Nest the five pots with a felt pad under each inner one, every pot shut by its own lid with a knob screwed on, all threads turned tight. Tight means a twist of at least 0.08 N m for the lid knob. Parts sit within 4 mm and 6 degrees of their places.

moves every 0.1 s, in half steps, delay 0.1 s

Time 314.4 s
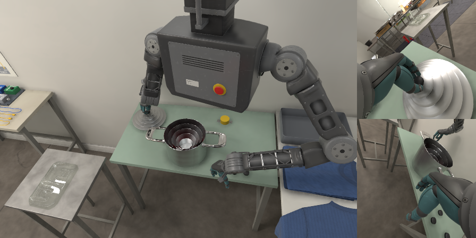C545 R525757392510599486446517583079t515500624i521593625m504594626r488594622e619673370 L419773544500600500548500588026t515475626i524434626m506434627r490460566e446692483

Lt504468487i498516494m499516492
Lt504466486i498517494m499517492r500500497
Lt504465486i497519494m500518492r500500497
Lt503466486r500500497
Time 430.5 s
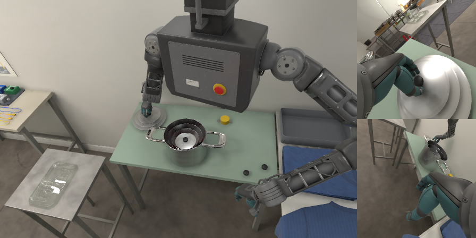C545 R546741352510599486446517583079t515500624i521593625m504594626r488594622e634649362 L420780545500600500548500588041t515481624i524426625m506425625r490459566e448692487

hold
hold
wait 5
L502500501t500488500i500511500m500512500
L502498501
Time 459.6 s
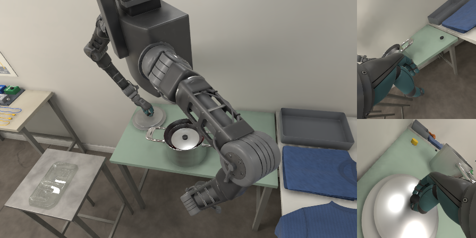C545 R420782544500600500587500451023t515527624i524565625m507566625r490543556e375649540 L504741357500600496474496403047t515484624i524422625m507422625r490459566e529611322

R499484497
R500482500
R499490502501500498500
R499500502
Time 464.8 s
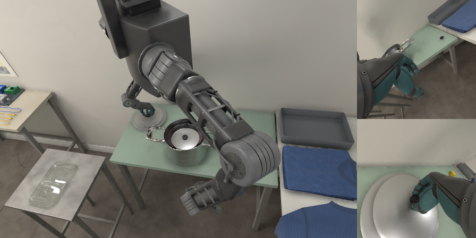C545 R420784544500600500592500538023t515527624i524565625m507566625r490543556e450665538 L504741357500600496474496403047t515484624i524422625m507422625r490459566e529611322

R500500500t501506499i499497499m500498499e508504488
R501498498t500499500i500501500m500501500e509504484
R499498497500492500500t500497500i500504500m500504500e510502488
R499498497500450500500t500495500i500506500m500505500e515494499
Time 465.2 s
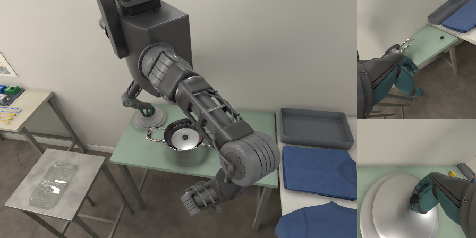C545 R420783544500600500592500540027t515524624i524567625m507568625r490543556e452666536 L504741357500600496474496403047t515484624i524422625m507422625r490459566e529611322

R501498498500404500500t500489500i500513500m500512500r500498504e524482512
R503500499500376500500t500492500i500510500r500497506e532472517
R502500501500370500500m500506500r500497507
R498500499500370500500i499501500r500499506
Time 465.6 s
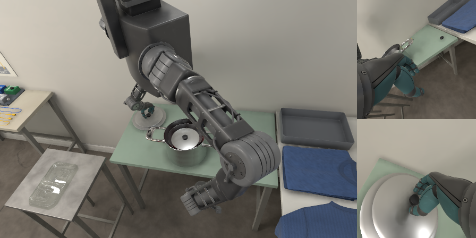C545 R420783544501600500540500592047t514516624i524578625m507579625r490540562e457661539 L504741357500600496474496403047t515484624i524422625m507422625r490459566e529611322

R499500502501370503500
R500500500499372502500
R503500499500372500500r500500501e472462560
R499500502500374500500
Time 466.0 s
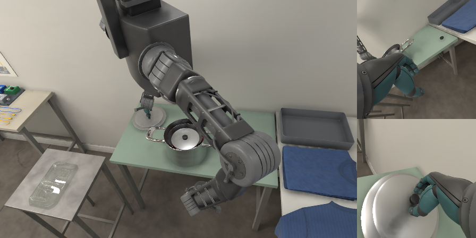C545 R420783544500600500453500588048t514515624i523578625m507578625r490540565e454653550 L504740357500600496474496403047t515484624i524422625m507422625r490459566e528611322

R499500504499376502500e440472556
R501500503500376500500
R497500503500378500500
R497500501498416499500
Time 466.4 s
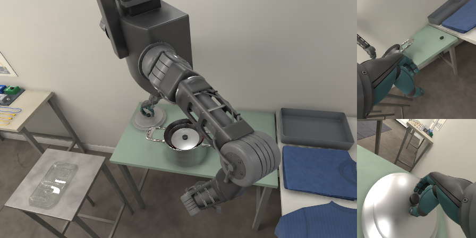C545 R420783544500600501402500522048t514515624i523578625m507578625r490540566e442648560 L504741357500600496474496403047t515484624i524422625m507422625r490459566e528611322

R497500501498464499500
R499500497
hold
R497500501499500502500
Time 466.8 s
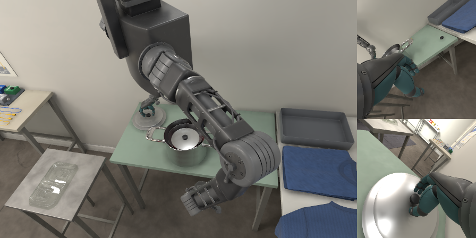C545 R420783544501600500400500506048t514515624i523578625m507578625r490540566e439648561 L504741357500600496474496403047t515484624i524422625m507422625r490459566e528611322

R497500501
R500500500500500500500
R500498500500478500500t501502500i500499500
R498498499500432500500t501511499i500495500m499496500r500500499
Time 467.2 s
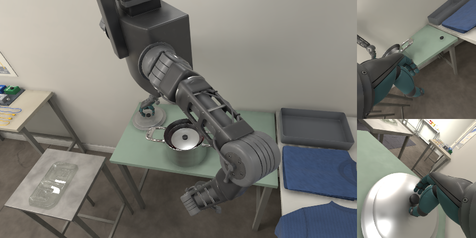C545 R420783544500600500400500501047t515515624i523578625m507578625r490540566e438648562 L504741357500600496474496403047t515484624i524422625m507422625r490459566e528611322

R496498501500390500500t501503500i500499500m499499500r500500501
R495498503500372500500t501513498i500493499m499494499r500500499
R497500501500370500500t500497501i500499500m500499501r500500501
R499500502501370498500
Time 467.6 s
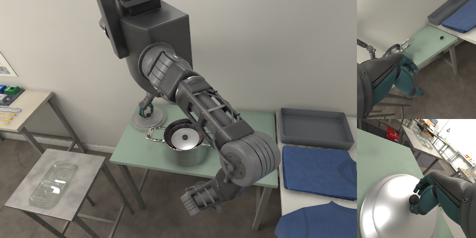C545 R420783544499600500430500428033t516525623i523572625m506574624r490540565e422647564 L504741357500600496474496403047t515484624i524422625m507422625r490459566e528611322

R497500501501370498500i500502501
R497500501501370498500
R500500500501380498500i500501500
R498500499500402500500
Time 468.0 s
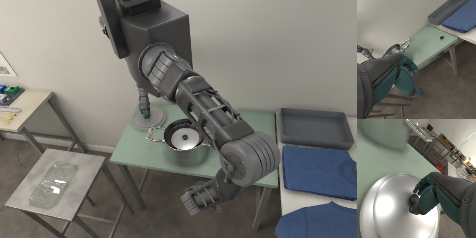C545 R419783544500600500510500401040t515519625i523574626m506575626r490540566e403647561 L504741357500600496474496403047t515484624i524422625m507422625r490459566e528611322

R499500497501422498500
R501500498501430498500
R499500496501432498500
R499500497500432500500
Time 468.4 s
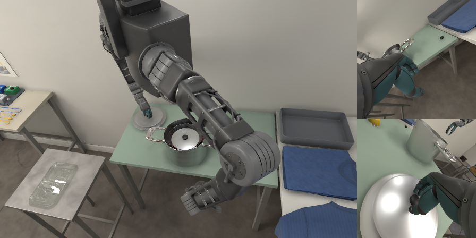C545 R420783543500600500558500419041t515519625i523575625m506575626r490540566e390647555 L504741357500600496474496403047t515484624i524422625m507422625r490459566e528611322

R501502498501430498500
R501500498501432498500
R498500499501454498500
R499500502
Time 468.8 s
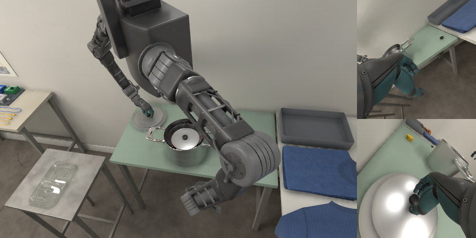C545 R419783543500600500587500450041t515519625i523575625m506575626r490540566e377648543 L504740357500600496474496403047t515484624i524422625m507422625r490459566e528611322

hold
R501500498500500500500
hold
hold
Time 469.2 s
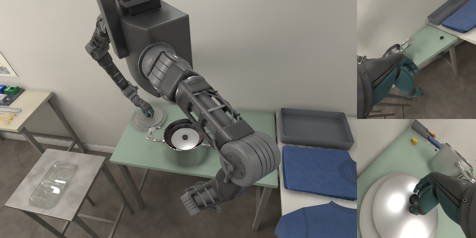C545 R419783543500600500588500452041t515519625i523575625m506575626r490540566e376648542 L504741357500600496474496403047t515484624i524422625m507422625r490459566e528611322

hold
R501500498
Rt500507500i500494500m500493500e494502492
R501498498t500513500i500488500m500487500
Rt500513500i500488500m500487500
Rt500502499i500499500m500498499
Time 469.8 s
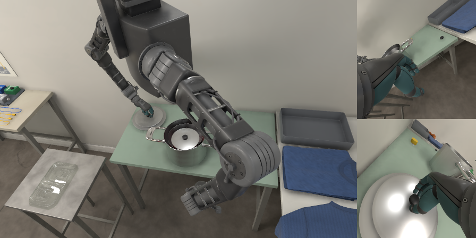C545 R419783543500600500588500452026t515525625i524568626m506567626r490540566e375648541 L504741357500600496474496403047t515484624i524422625m507422625r490459566e528611322

Rt501512496i499496498m500497497r500500498
Rt502523492i498491496m500493495r500500497
Rt503528490i498487496m500489495
Rt502525491i498486496r500500497e496502494
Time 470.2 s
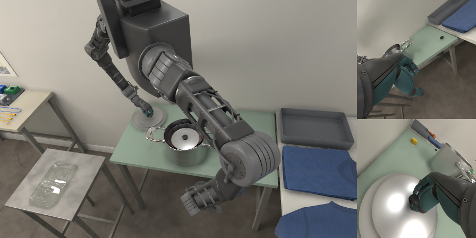C545 R419783543500600500588500452024t515528624i524568625m506566625r490540564e376649541 L504741357500600496474496403047t515484624i524422625m507422625r490459566e528611322

Rt502526491i498485496m500487496r500500497
R500500500t502523492i499486496m499489496
R500502500500508500500t501518494i499489497m499492497r500500497
R502504501500550500500
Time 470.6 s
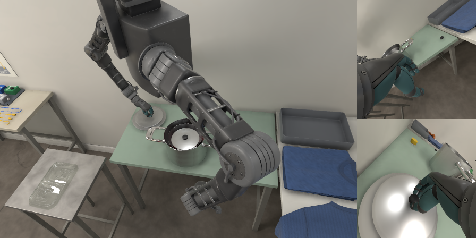C545 R419783543500600500587500451023t515528624i524567625m506565625r490540561e375649541 L504741357500600496474496403047t515484624i524422625m507422625r490459566e528611322

R500504500500596500500r500501497
R499504502500624500500t503522493i498489497m500492497
R497502501499630502500t504525492i498488497m500490497r500501498
R497502501499630502500t504527490i498486496m500489496r500501498
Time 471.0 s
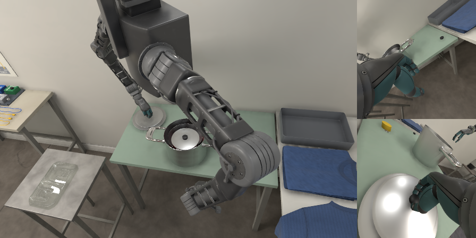C545 R419783543501600500541500409023t514528624i524567625m505565624r490541558e388650551 L504741357500600496474496403047t515484624i524422625m507422625r490459566e528611322

R497502501499630502500
R497504501499624502500r500501499
R497502501499616502500r500501499
R497502501502616501500
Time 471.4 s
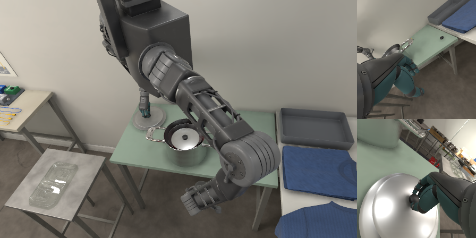C545 R419783544501600500457500410022t515528624i525567625m505565624r490542556e400652556 L504741357500600496474496403047t515484624i524422625m507422625r490459566e528611322

R497502501502622501500
R500502500500628500500
R500502500499630502500
R500502500499630502500
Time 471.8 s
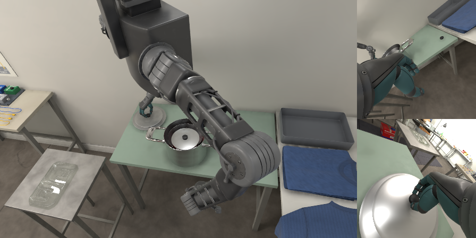C545 R419783544501600500404500472022t515528624i525567625m505565625r490543555e410653558 L504741357500600496474496403047t515484624i524422625m507422625r490459566e528611322

R500502500500630500500
R500502500500628500500e540506500
R501502498500624500500e556504501
R503504499500622500500e570504499
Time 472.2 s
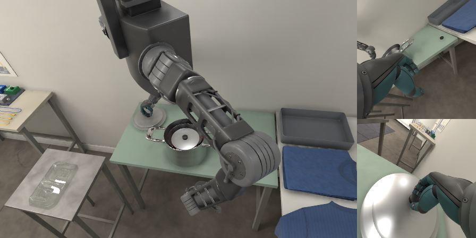C545 R419783544500600500418500557022t515528624i525567625m505565624r490543555e418654558 L504741357500600496474496403047t515484624i524422625m507422625r490459566e528611322

R503504499500624500500t504526491i497485495e573506494
R501502498500628500500e574510486
R501502498500630500500e575516476
R501504498498630499500e575522463
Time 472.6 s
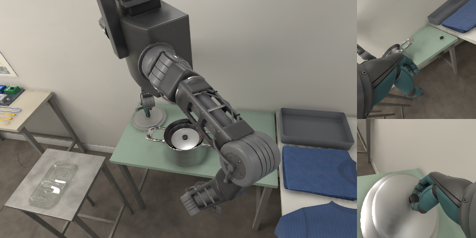C545 R420783544500600500490500599023t515528624i524567625m505565624r490543555e433656556 L504741357500600496474496403047t515484624i524422625m507422625r490459566e528611322

R500504500498630499500e575528450
R500504500500630500500e571536435
R500504500500630500500e565544416
R500502500500608500500t502516496i499492498m500494499e550540417
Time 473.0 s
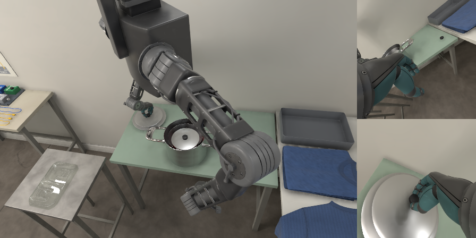C545 R419783544500600500571500570023t515528624i524567625m505565624r490543555e447662544 L504741357500600496474496403047t515484624i524422625m507422625r490459566e528611322

R503502499500560500500t500502500i500499500m500499500e530526440
Rt500498500i500502500m500502500
R503502499502502501500t500497500i500504500m500504500
R500502500t500493499i500509500m500509500r500499502
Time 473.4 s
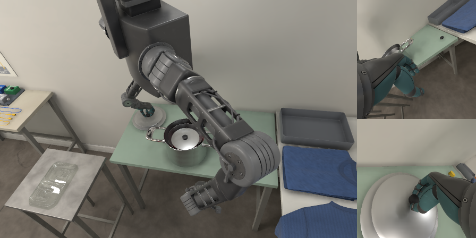C545 R420783544500600500592500539027t515525624i524568625m505566625r490543555e451666537 L504741357500600496474496403047t515484624i524422625m507422625r490459566e528611322

Rt500493499r500499505
Rt500495500i500504500m501506500r500499505
Rt500498500r500499505
Rt500500501r500499505
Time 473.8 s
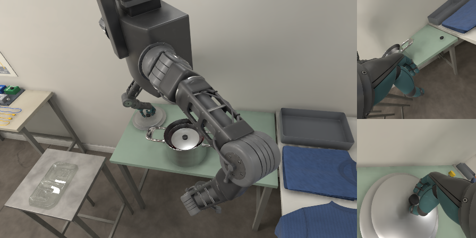C545 R420783544500600500592500538042t515518624i524575625m506574625r490542560e451666537 L504741357500600496474496403047t515484624i524422625m507422625r490459566e528611322

R500498500t500501500r500499505e507502490
R500498500500476500500e512498495
R502498501500430500500t500501500e520488504
R502500501500390500500r500500501e526478517
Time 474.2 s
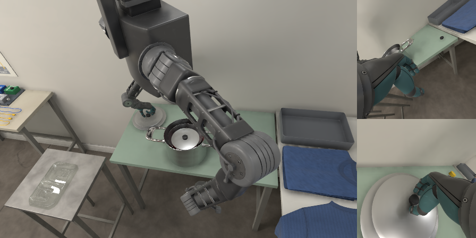C545 R420783544500600500588500548041t515519624i524575625m506575625r490540565e453665536 L504741357500600496474496403047t515484624i524422625m507422625r490459566e528611322

R504500501500374500500e534472517
R500500500500370500500
R499498502502370501500
R499498502502370501500
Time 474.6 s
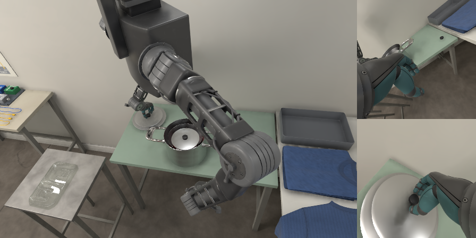C545 R420783544501600500520500598040t515519624i524575625m506575625r490540566e457658543 L504740357500600496474496403047t515484624i524422625m507422625r490459566e528611322

R500500500500370500500e478458562
R500500500498372499500
R499500502497374501500e451466560
R502500501499376502500e436472555
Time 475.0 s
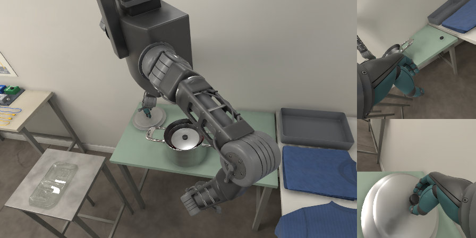C545 R419783544500600501437500577040t515519624i524575625m506575625r490540566e451651554 L504741357500600496474496403047t515484624i524422625m507422625r490459566e529611322

R499500502500374500500
R495500503500372500500
R497500503500372500500
R496500501498372499500
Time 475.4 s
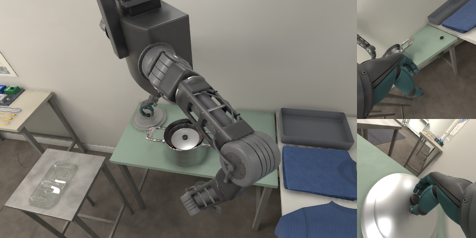C545 R420783544500600501400500500040t515519624i524575625m506575625r490540566e436648562 L504741357500600496474496403047t515484624i524422625m507422625r490459566e528611322

R496500501498372499500
R493500502500372500500
R496500501500372500500
R494500498501370498500
